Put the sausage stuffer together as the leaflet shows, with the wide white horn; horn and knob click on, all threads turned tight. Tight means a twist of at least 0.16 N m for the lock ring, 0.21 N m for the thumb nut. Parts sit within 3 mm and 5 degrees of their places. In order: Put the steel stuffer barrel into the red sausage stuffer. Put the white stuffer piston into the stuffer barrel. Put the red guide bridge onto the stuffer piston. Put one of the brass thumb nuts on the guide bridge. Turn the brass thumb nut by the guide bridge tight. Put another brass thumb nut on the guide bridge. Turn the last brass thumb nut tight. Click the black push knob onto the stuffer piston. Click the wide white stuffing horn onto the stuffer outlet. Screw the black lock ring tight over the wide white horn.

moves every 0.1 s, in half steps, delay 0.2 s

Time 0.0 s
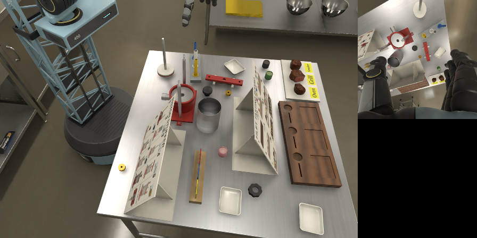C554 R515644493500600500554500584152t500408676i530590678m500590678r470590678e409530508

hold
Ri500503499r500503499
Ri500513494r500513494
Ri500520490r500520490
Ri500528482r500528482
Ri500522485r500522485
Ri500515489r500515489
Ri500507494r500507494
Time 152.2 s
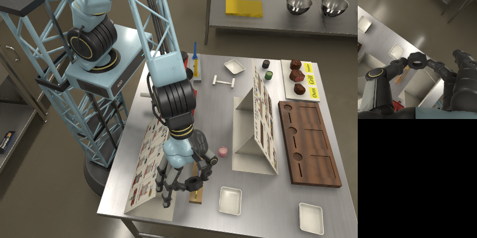C554 R503672321516592465408501461046t500464675i530595676m500533677r470595676e459529424

R391476466474530496500
R392476465472532497500
R394476466471532499500
R394476466473532500500
R391478463472530502500
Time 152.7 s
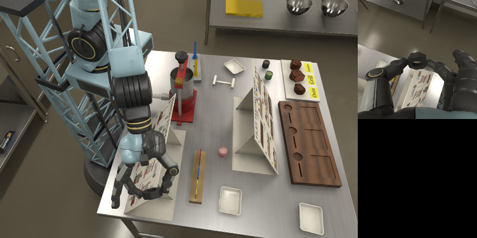C554 R477666314510582444401501483046t500464675i530595676m500533677r470595676e453525431

R392478462473530503500
R394480463474530506500
R395484464476528505500e557526482
R401494466481522506500e547526465
R412506469486516505500e528522451
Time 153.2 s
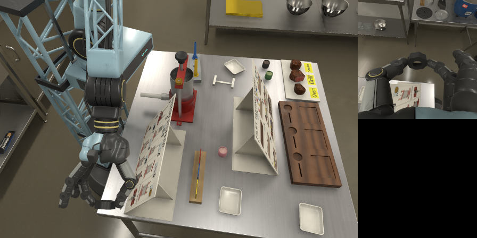C554 R447659304492566425401501512046t500464675i530595676m500533677r470595676e459527433

R438524477e518520444
R465534487496504502500
R486524495
hold
R502500501
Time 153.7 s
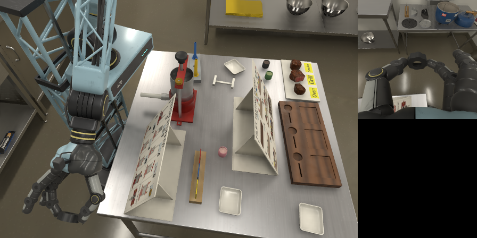C554 R428661298481558421403500523046t500464675i530595676m500533677r470595676e464532422

hold
hold
hold
B499500501
B497500505
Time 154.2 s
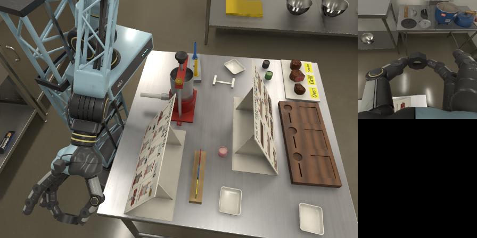C554 R427663297480557420403500524046t500464675i530595676m500533677r470595676e465533420

B494500510
B491500516
B488500522
B485500527
B482499532
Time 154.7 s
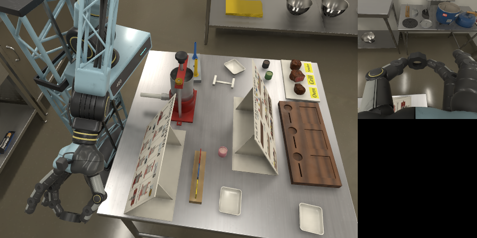C554 R429663299482557420402500521046t500464675i530595676m500533677r470595676e464533423

R500500500 B480499537
R502500501 B477499542
B474499546
B471499551
B469498555
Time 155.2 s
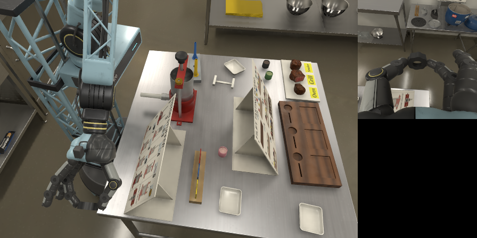C554 R439663306492557419400500510046t500464675i530595676m500533677r470595676e459533433

B466498560
R502500501 B464498563
B462498566
B461497570
B459497573
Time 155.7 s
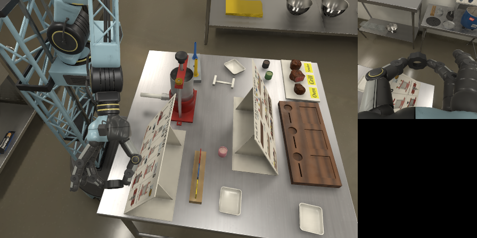C554 R453663322508557419401500490046t500464675i530595676m500533677r470595676e447533450

B457497575
B455497577
B454496581
B453496583
R502500501 B453496583
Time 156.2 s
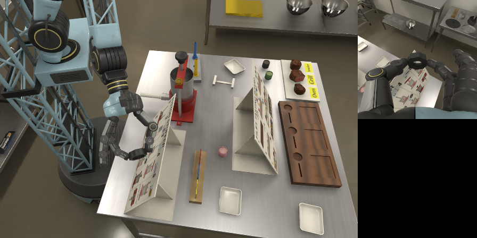C554 R466663345529557423407500464046t500464675i530595676m500533677r470595676e427533468

B452496584
B451496586
B451496586
R498498499501498498500 B451496586
B451496586
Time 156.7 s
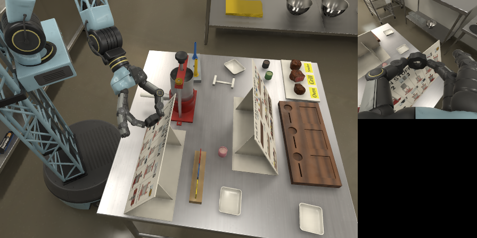C554 R473663376551557436422500438046t500464675i530595676m500533677r470595676e399533481

B451496586
B452496585
B453496584
B453496582
B454496580
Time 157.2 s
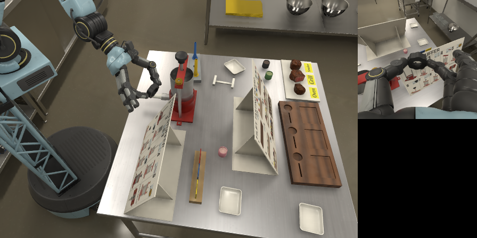C554 R470663404567557453442501418046t500464675i530595676m500533677r470595676e367532484

B455496578
B457496575
B459496572
B461496569
B462497565
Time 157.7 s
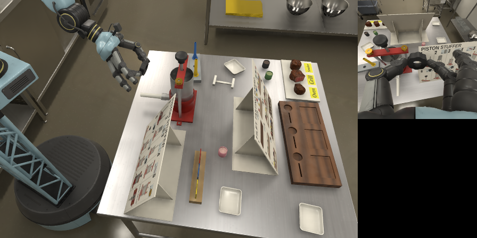C554 R459663435578557477471501404046t500464675i530595676m500533677r470595676e338532479

R501500498 B464497561
B466497557
B469497553
B471498547
B474498542
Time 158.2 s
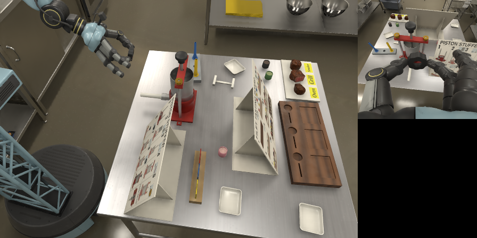C554 R444663454582557496495501400046t500464675i530595676m500533677r470595676e316532468

R501500498 B476498537
B479498533
B482499528
B485499523
R500500500500502500500 B488499519
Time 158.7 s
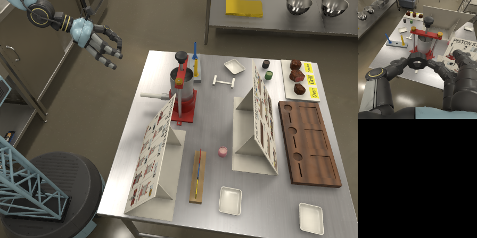C554 R432663464581557508510501401046t500464675i530595676m500533677r470595676e303532458

B491499515
R501500498 B494499511
B497499507
hold
hold
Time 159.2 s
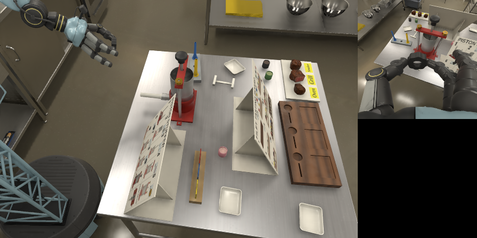C554 R426663468581557514517501401046t500464675i530595676m500533677r470595676e298532454

hold
R500500500
hold
hold
hold
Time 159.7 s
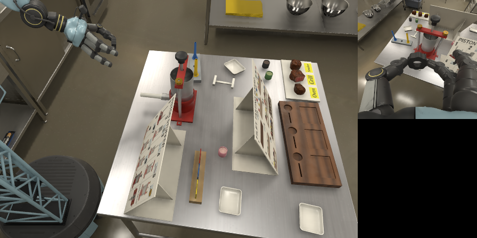C554 R426663468581557514517501401046t500464675i530595676m500533677r470595676e298532453

hold
R500522500 B500500500
R500546500501502498500
R502574501501506496500e548544567
R502590501500510493500e566556577
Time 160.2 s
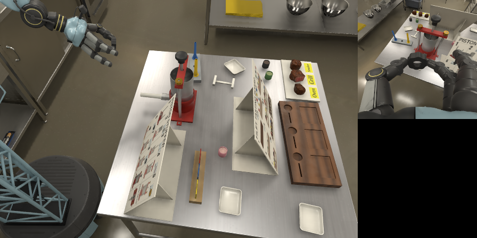C554 R425663468581557515517501402046t500464675i530595676m500533677r470595676e299533455

R501602498500512490500e580568580
R501608498501512488500e590578577
R501610498501512488500e595586571
R500610500501514488500e600590560
R500610500501514488500e604594550
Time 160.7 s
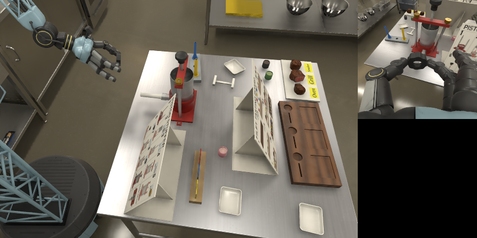C554 R426684468585552509510500400046t500464675i530595676m500533677r470595676e316548474

R502610501500514490500e608600538
R503610500500512490500e612604526
R503608500500512490500e616610514
R504606498500512490500e616614502
R510604500500512490500e598616504
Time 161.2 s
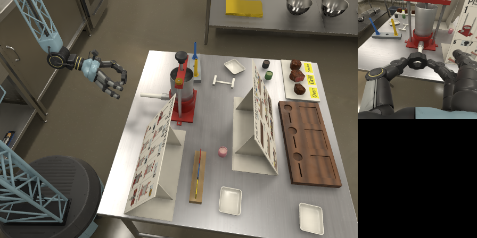C554 R427715468591542497496500400046t500464675i530595676m500533677r470595676e342573486

R524592498499510492500e570608509
R535574496499506494500e545588510
R541542495e530550499
R536516494
R522500496
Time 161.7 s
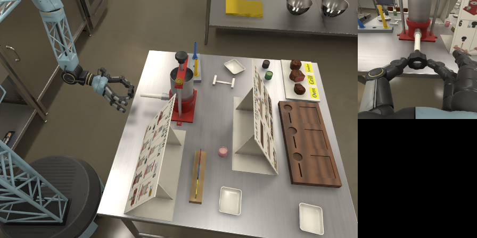C554 R431739467593535487486500401046t500464675i530595676m500533677r470595676e364600488

R508498499500500500500
hold
hold
hold
R503496500
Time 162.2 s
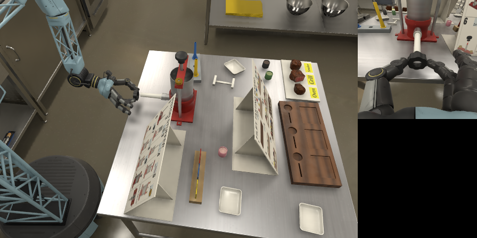C554 R436742466593534487486500401046t500464675i530595676m500533677r470595676e366603487

R507494500
R510494500501500498500
R509494501
R510496500
R510496500
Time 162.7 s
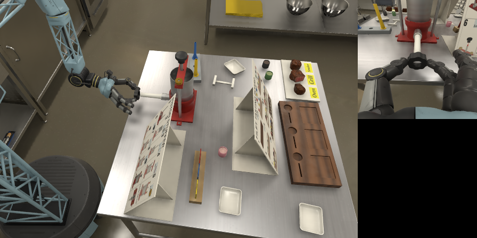C554 R438741466593534487486500401046t500464675i530595676m500533677r470595676e366602487

R511498498
R511498498
R511500498
R510500497
R510500497
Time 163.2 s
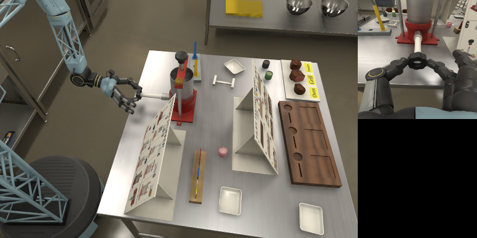C554 R441740466593534487486500401046t500464675i530595676m500533677r470595676e367602486

R511498498
R511500498
R511500498
R511500498
R513498499
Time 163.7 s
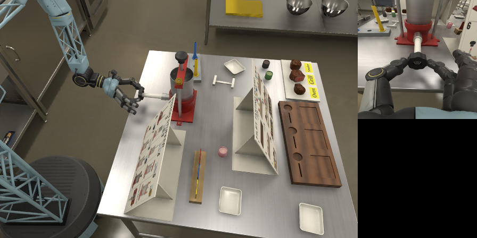C554 R443740466593534487486500401046t500464675i530595676m500533677r470595676e368602485

R511498498
R511500498
hold
R503500500
hold
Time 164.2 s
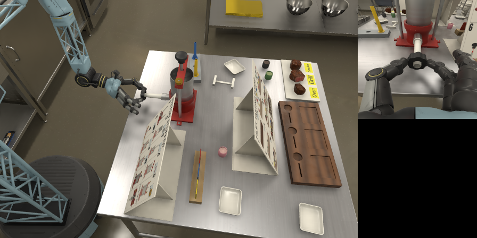C554 R446740465593534487486500401046t500464675i530595676m500533677r470595676e369602484

hold
R517500497
R536500494498502499500
R550500492
R555502493
R557500492
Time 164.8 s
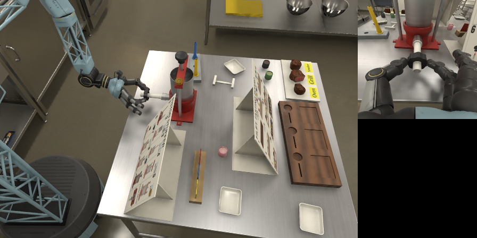C554 R451740465593533486485500401046t500464675i530595676m500533677r470595676e371602483

R556500491
R545498496
R530500497
R516498499
hold
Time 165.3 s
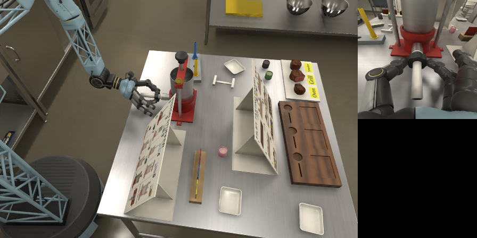C554 R464740463593533486485500401046t500464675i530595676m500533677r470595676e375604479

hold
R498500499
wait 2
R503500500
R506500499
R508500499
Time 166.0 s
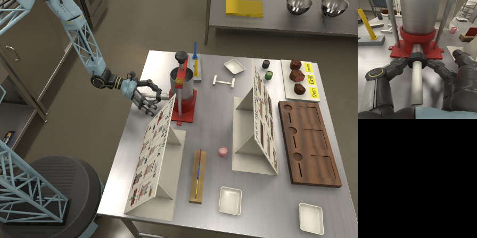C554 R466740463593533486485500401046t500464675i530595676m500533677r470595676e376604478

R510500500
R511500498
R511500498
R510500500
R508502499500500503500
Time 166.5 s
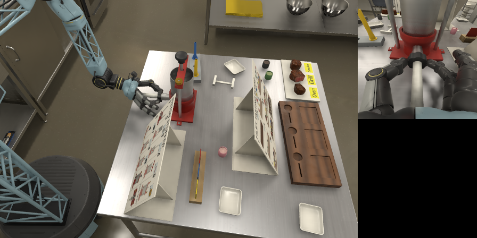C554 R467740462593533486485500401046t500464675i530595676m500533677r470595676e377605478

R500500500500500500500
hold
R500502500
hold
hold
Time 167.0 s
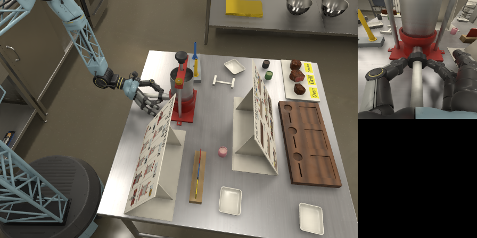C554 R469740462593533486485500401046t500464675i530595676m500533677r470595676e377604477

hold
R501502498t500518496m500471491
R503502500t500504499m500493499
R503502500499500502500t500499500m500500501
R506502499499500504500m500499500
R506500499498502513500m500499500
R503498500495504521500m500499499
R502496501492506529500t500499500i500502499m500501499r500502499
R502496501491506530500
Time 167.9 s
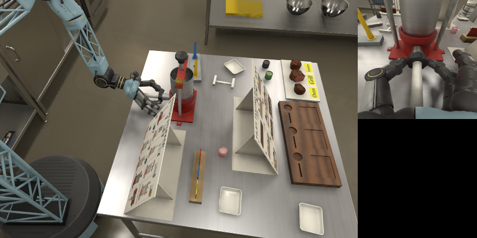C554 R469740462593535485485499401050t500462675i530595676m500535678r470595676e377603476

R502496501488504531500
R500496503485502528500
R500496503482502529500
R500498503482502529500
R502496501480502528500
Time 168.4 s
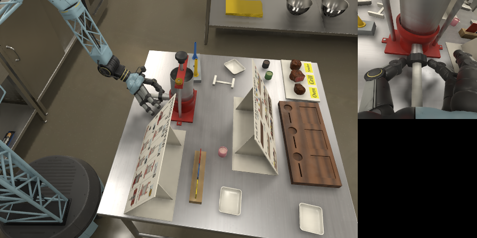C554 R469740462581554478483486402052t500461675i530596675m500536677r470597676e374593474

R500498503480502525500i500508496r500508496
R497506490486500517500
R496512475t500501500
R498478479
R502432501
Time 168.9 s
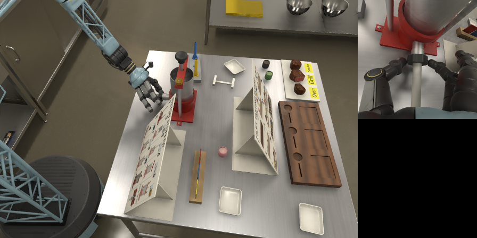C554 R469740462567566467487467407052t500461675i530600673m500536677r470600674e370591477

R507436535t500507499
R509484556t500509499i500501500
R506548539t500504500i500506497m500501501r500506496
R500578493t500500501i500511493r500513491
R492560453i500513491r500514491
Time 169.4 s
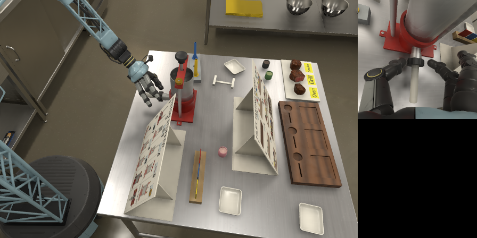C554 R469732464566567467488466407053t500460675i530604671m500536677r470604672e368586476

R493520448t500499500m500490499
R496456468i500506495r500505496
R501416498i500505496m500499500r500503497
R507432535i500504497r500504496
R510484559t500509499r500505496
